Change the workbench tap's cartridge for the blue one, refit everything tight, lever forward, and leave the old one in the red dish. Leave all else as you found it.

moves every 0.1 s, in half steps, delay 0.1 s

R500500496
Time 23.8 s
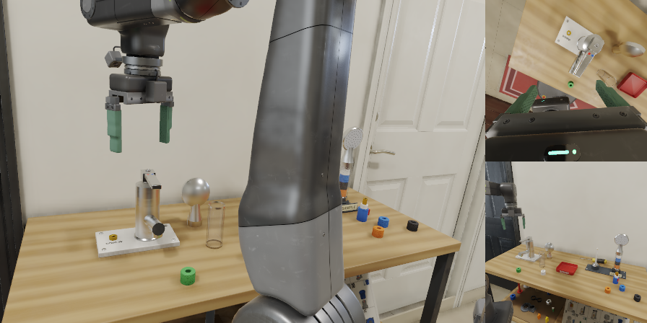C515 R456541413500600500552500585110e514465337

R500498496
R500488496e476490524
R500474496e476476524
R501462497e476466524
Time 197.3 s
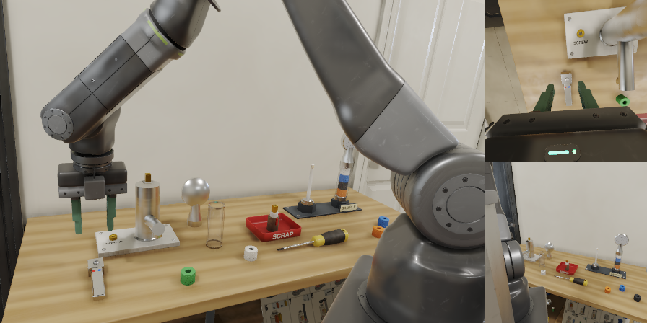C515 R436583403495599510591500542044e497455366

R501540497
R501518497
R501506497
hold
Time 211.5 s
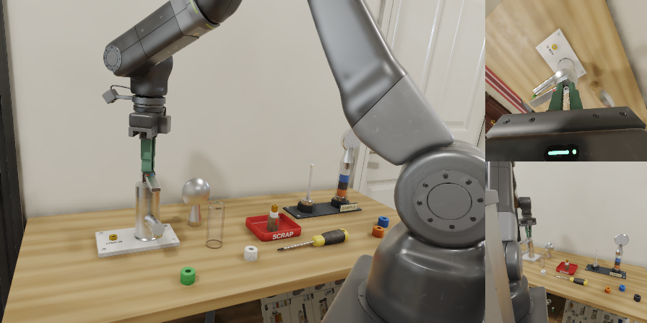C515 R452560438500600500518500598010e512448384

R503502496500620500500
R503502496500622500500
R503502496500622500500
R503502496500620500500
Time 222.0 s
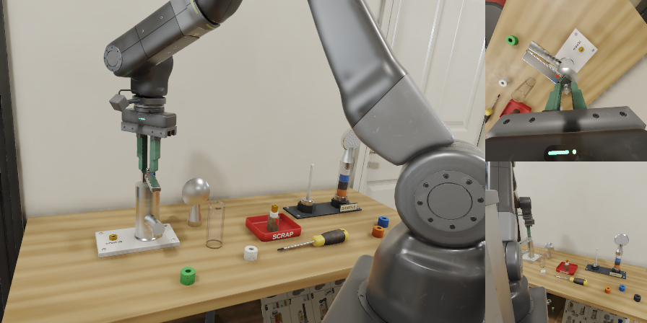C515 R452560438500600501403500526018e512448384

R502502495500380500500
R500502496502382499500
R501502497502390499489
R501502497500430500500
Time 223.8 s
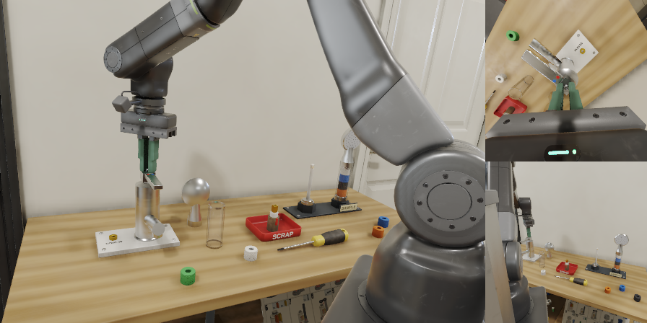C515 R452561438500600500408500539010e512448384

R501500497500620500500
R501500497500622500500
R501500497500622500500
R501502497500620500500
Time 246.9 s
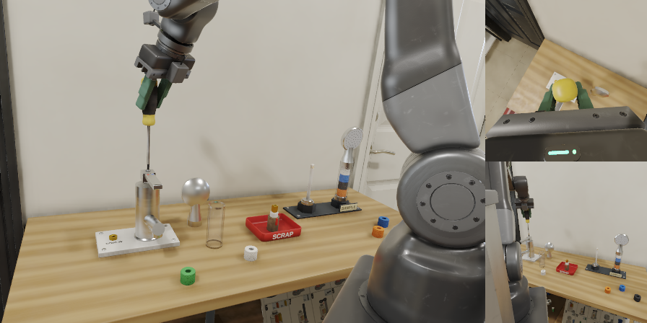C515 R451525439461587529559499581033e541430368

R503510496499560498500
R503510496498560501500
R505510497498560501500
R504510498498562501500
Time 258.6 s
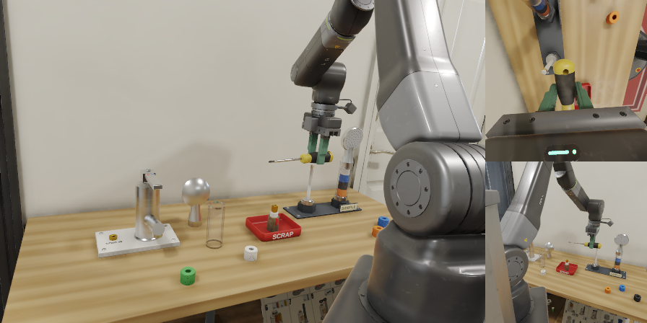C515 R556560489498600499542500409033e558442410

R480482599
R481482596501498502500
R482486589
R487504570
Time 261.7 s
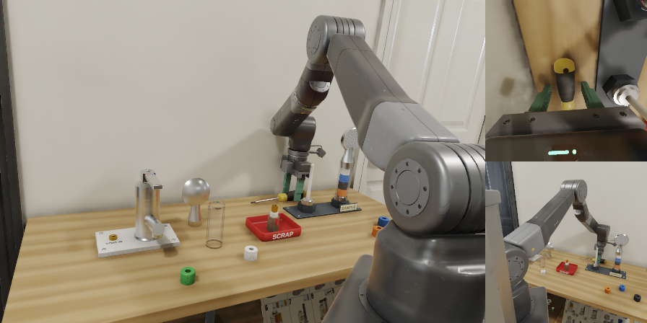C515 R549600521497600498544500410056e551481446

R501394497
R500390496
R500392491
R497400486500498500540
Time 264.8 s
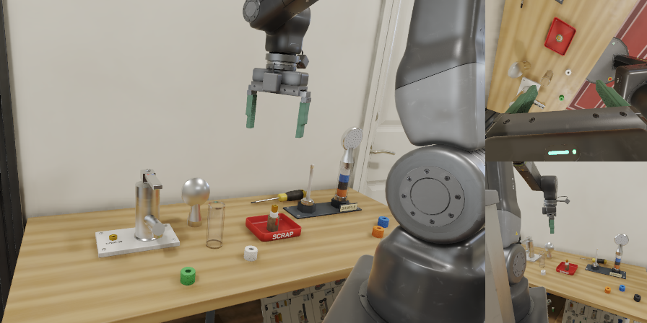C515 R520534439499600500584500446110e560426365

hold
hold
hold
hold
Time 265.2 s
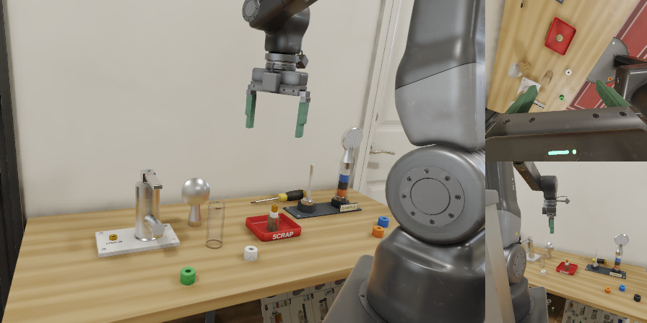C515 R520533439499600500584500446110e560426365

hold
hold
hold
hold
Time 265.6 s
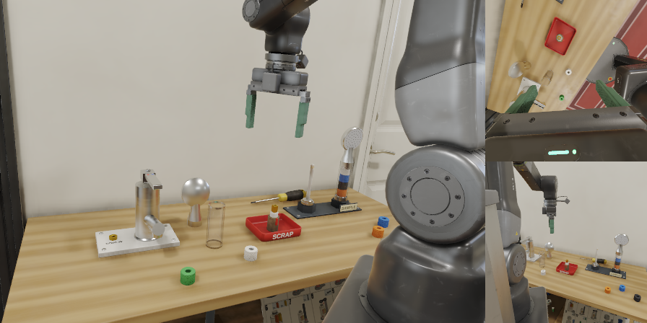C515 R520533439499600500584500446110e560426365

done
